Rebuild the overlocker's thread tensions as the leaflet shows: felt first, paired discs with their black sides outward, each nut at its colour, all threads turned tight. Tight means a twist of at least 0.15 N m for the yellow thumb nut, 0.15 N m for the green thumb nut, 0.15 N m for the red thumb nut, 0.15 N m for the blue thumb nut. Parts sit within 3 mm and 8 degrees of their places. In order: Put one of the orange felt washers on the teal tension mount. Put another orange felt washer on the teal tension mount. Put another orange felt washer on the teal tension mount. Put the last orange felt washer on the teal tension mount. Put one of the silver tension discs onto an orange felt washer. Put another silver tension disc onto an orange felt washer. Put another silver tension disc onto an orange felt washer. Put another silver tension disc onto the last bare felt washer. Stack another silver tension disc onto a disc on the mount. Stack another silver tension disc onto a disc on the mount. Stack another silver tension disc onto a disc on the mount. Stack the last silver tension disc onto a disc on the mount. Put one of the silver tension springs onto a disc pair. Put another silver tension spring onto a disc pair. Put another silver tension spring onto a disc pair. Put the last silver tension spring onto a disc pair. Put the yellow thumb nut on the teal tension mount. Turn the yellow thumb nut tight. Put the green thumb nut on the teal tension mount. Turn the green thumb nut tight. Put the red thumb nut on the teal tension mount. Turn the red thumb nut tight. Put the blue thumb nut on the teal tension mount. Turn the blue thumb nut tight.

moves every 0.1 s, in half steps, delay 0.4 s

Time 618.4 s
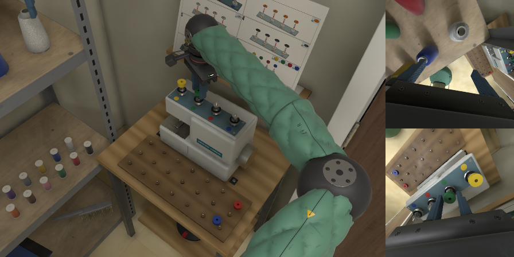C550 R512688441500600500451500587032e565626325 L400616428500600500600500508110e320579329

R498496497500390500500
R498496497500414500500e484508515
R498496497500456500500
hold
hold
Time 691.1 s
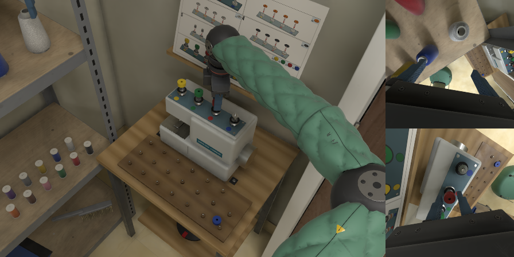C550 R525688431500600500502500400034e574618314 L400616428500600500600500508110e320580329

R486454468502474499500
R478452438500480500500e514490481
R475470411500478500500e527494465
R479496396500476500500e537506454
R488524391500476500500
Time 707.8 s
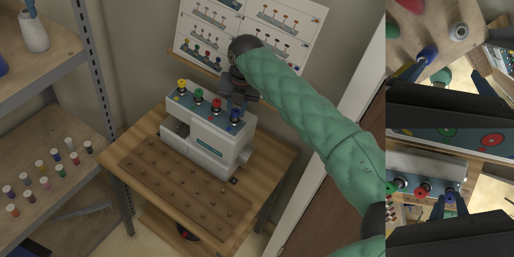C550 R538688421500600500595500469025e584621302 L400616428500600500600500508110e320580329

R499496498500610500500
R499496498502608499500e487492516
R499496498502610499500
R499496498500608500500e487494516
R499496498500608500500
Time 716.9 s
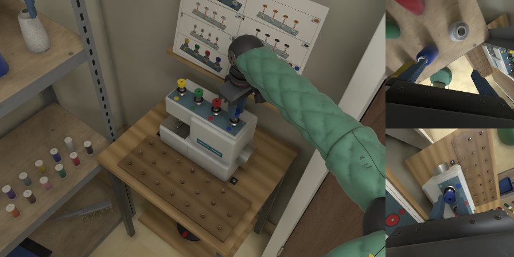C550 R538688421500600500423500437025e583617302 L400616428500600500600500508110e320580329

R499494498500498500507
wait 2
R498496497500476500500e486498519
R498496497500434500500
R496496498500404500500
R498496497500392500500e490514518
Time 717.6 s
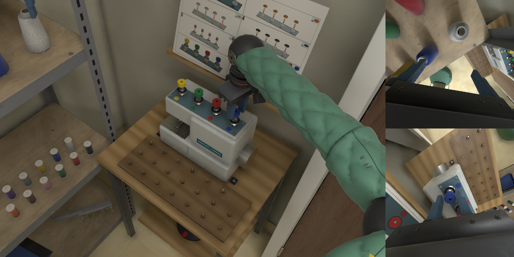C550 R538688421500600500421500438032e583617302 L400616428500600500600500508110e320580329

R498496497502392499500
R499494498502392499500e489506517
R498496497500392500500
R496496498500390500500e489508517
R498498497500390500500
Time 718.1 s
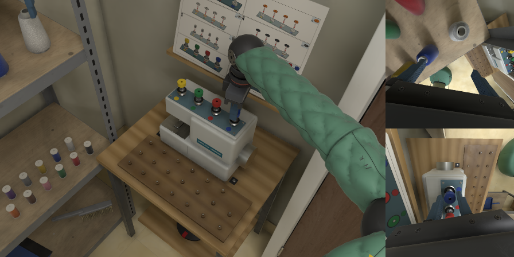C550 R538688421500600500469500405032e583618302 L400616428500600500600500508110e320579329

R499496498499392498500e489510517
R501496497500392500500
R499494498502392499500e489506517
R498496497502390499500
R496494498500392500500
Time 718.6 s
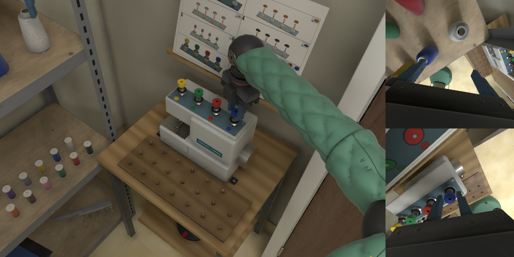C550 R538688421500600500562500421032e584620302 L400616428500600500600500508110e320579329

R498496497500392500500e489510519
R499498498500390500500
R499496498502394499500e489506517
R499496496502394499500
R498494497502390499500
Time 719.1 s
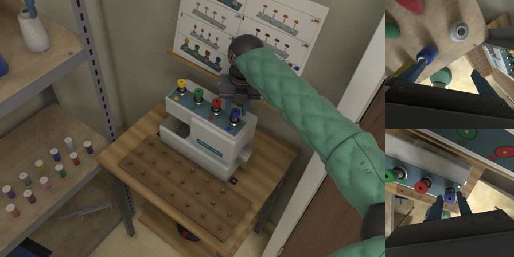C550 R538688421500600500600500507032e584622302 L400616428500600500600500508110e320580329

R498496497500390500500e489510519
R499498498499390498500
R499494498500392500500e488504518
R498496497500392500500
R498494497502392499500
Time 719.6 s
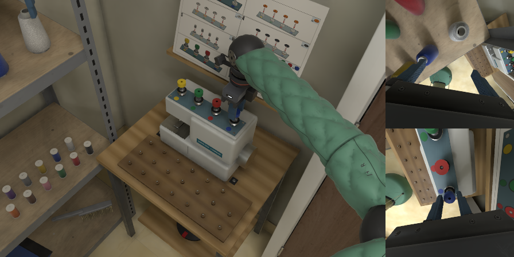C550 R538688421500600501551500586032e585624302 L400616428500600500600500508110e320580329

R498496497502390499500e491510515
R499498498500390500500
R497496499500392500500e488504518
R498496497500392500500
R498494497502390499500e489504517
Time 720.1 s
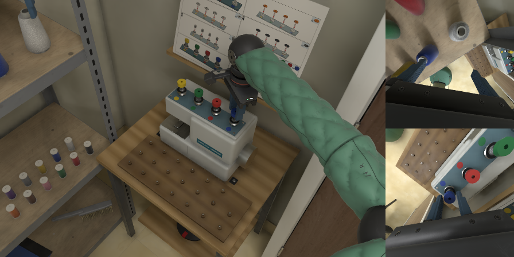C550 R538688421500600500457500590032e585625302 L400616428500600500600500508110e320580329

R498496497500390500500
R499496498500416500500
R499496498500456500500
hold
R498496497
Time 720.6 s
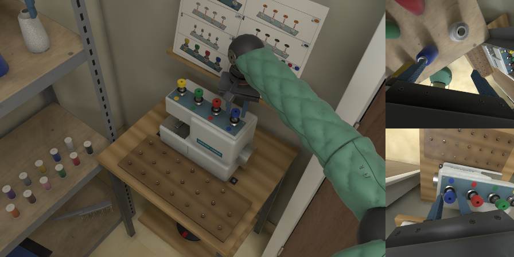C550 R538688421500600500401500514032e585626302 L400616428500600500600500508110e320580329

hold
hold
R498496497500500500493
hold
hold
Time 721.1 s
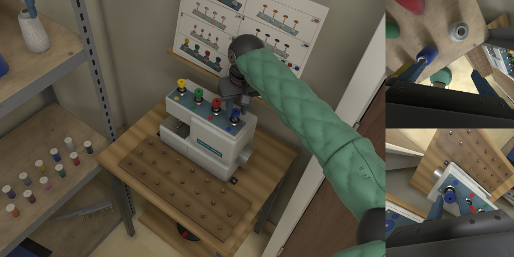C550 R538688421500600500403500476032e585627303 L400616428500600500600500508110e320579329

R499496498500500500493
hold
R499496498500500500493
R499496498500508500504
R499496498500546500500e488496515
R499496498500590500500
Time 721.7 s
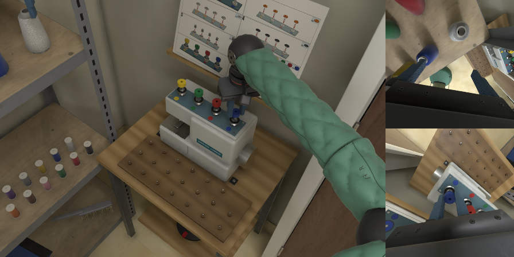C550 R538688421500600499403500476025e585627302 L400616428500600500600500508110e320579329

R499496498500612500500e488496515
R499496498500616500500
R499496498500618500500e488496515
R499496498500616500500
R499496498500616500500e488498518
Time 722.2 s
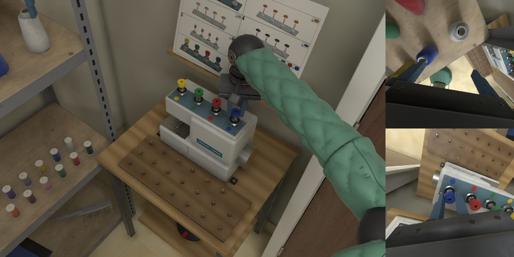C550 R538688421500600500401500517024e585626302 L400616428500600500600500508110e320579329

R499496498500616500500
R499496498500618500500e488496515
R499496498500616500500
R499496498500616500500e486494519
R499496498500616500500
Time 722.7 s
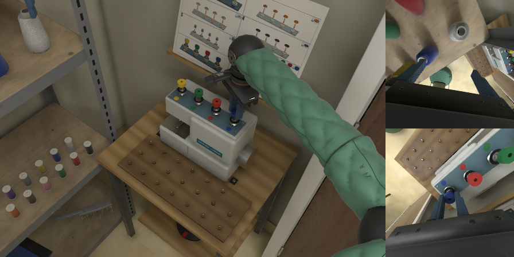C550 R538688421500600500466500594024e585625302 L400616428500600500600500508110e320580329

R499496498500616500500e486494519
R499496498498616501500
R499496498498616501500e486496519
R499496498500618500500
R499496498500616500500e487494516
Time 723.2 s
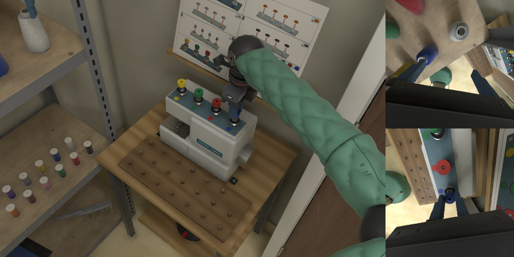C550 R538688421500600501564500577024e585623302 L400616428500600500600500508110e320579329

R499496498500616500500
R499496498500616500500e487494516
R499496498500614500500
R499496498500616500500e486496519
R499496498500618500500
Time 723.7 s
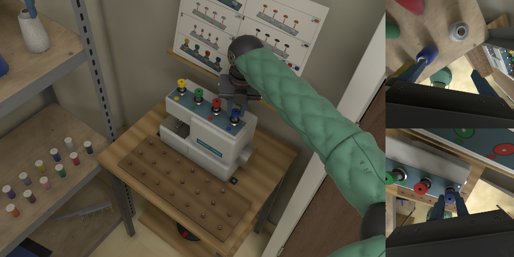C550 R538688421500600500598500483024e584622302 L400616428500600500600500508110e320579329

R499496498500618500500e487494516
R499496498500616500500
R499496498500616500500e485490517
R499496498500618500500
R499496498500618500500
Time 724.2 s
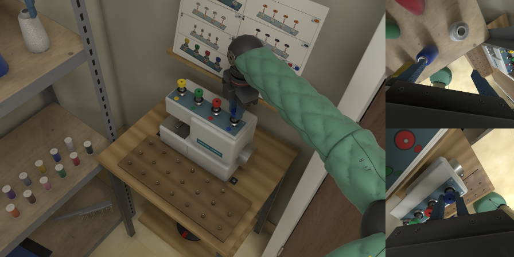C550 R538688421500600500535500406024e584620302 L400616428500600500600500508110e320579329

R499496498500608500500e487494516
R499496498500568500500
R499496498500528500500
hold
hold
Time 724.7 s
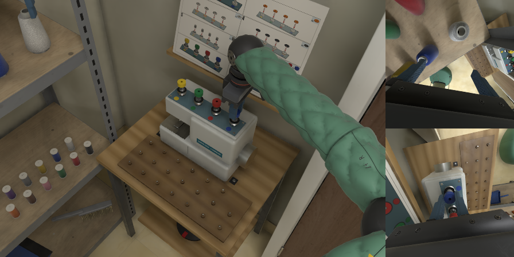C550 R538688421500600500437500423024e583618302 L400616428500600500600500508110e320580329

R499496498500498500510
R499496498500498500509
hold
hold
R498494497500492500500
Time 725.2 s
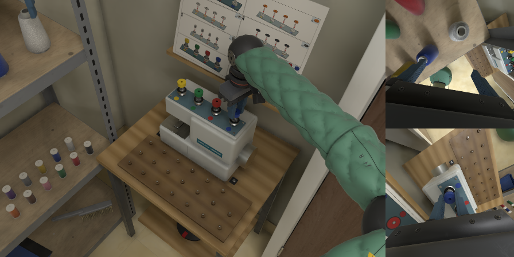C550 R538688421500600500422500438024e583617302 L400616428500600500600500508110e320579329

R498494497500454500500
R498496497502412499500e491510515
R498496497502388499500
R498494497500382500500e489510519
R498496497500382500500
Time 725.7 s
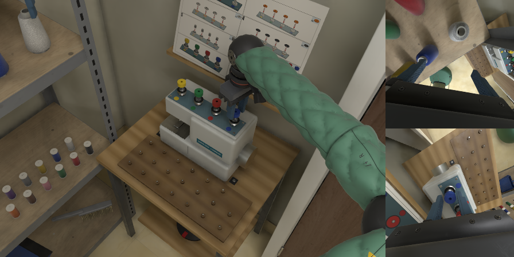C550 R538688421500600500425500434033e583617302 L400616428500600500600500508110e320579329

R499496498500382500500e489512519
R499496498500384500500
R498496497500384500500e489510519
R498496497502384499500
R498494497502382499500e491510515
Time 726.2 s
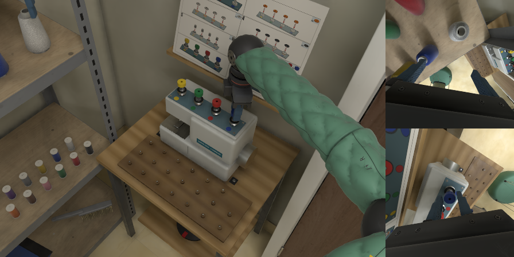C550 R538688421500600500515500401033e584619302 L400616428500600500600500508110e320579329

R498496497500382500500
R499496498500384500500e487506520
R499498498500386500500
R499496498502384499500
R498496497502382499500e491512515
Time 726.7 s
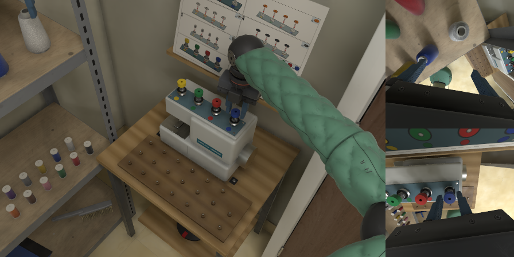C550 R538688421500600500593500464033e584621302 L400616428500600500600500508110e320579329

R498494497500384500500
R498494497500384500500e489508517
R499498498500382500500
R499498498502384499500e489506517
R498496497502384499500
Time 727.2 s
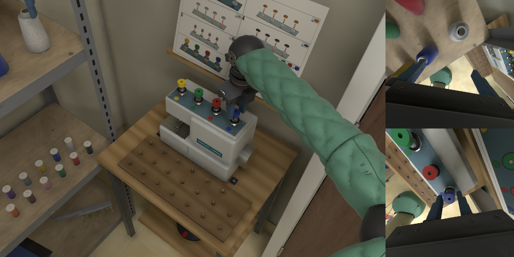C550 R538688421500600500578500562033e585623302 L400616428500600500600500508110e320580329

R498492497502386499500
R498496497499382498500e487510520
R499498498500382500500
R497496499500382500500e488504518
R499496496502386499500
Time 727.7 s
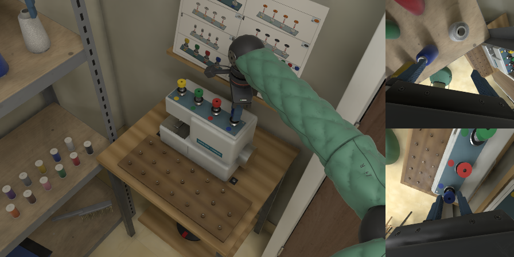C550 R538688421500600500497500600033e585624302 L400616428500600500600500508110e320579329

R498494497502382499500e489506517
R498496497500384500500
R497496499500392500500e488504518
R499496498500428500500
hold
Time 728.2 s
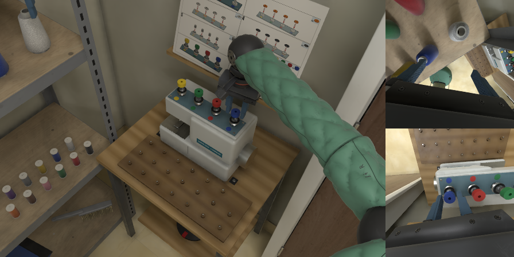C550 R538688421500600500407500537033e585626302 L400616428500600500600500508110e320579329

hold
hold
R498496497500500500493
hold
hold
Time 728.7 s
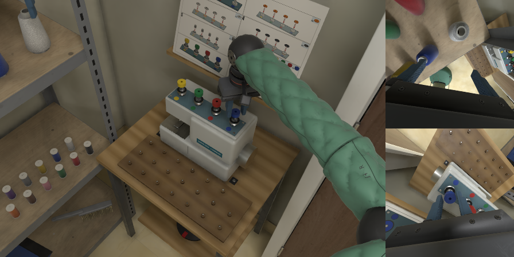C550 R538688421500600500403500476033e585626303 L400616428500600500600500508110e320580329

R499496498502500499493
hold
R499496498500500500493
R499496498500526500500
R499496498500570500500
R499496498500604500500e488500518
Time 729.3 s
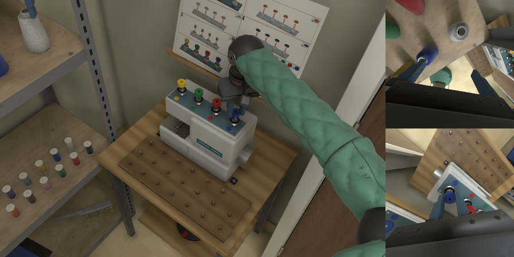C550 R538688421500600500403500476026e585626302 L400616428500600500600500508110e320580329

R499496498500616500500
R499496498500618500500e488496515
R499496498500616500500
R499496498500616500500e488496515
R499496498500616500500
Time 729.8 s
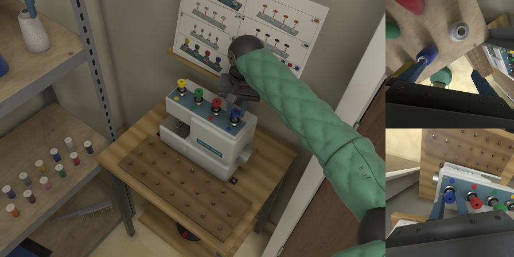C550 R538688421500600500404500527026e585626302 L400616428500600500600500508110e320580329

R499496498500618500500e486494519
R499496498500618500500
R499496498500618500500
R499496498500616500500e488498515
R499496498500618500500
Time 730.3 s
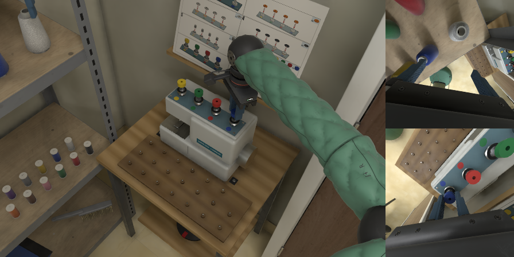C550 R538688421500600500474500597026e585625302 L400616428500600500600500508110e320579329

R499496498500618500500e487492516
R499496498500616500500
R499496498500616500500e488498515
R499496498500618500500
R499496498500614500500e487494516
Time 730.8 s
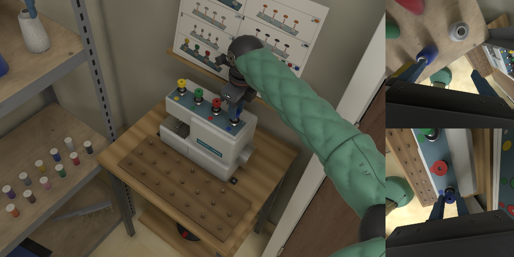C550 R538688421500600500571500570026e585624302 L400616428500600500600500508110e320580329

R499496498500616500500
R499496498500616500500e487494516
R499496498500618500500
R499496498500618500500e487492516
R499496498500616500500
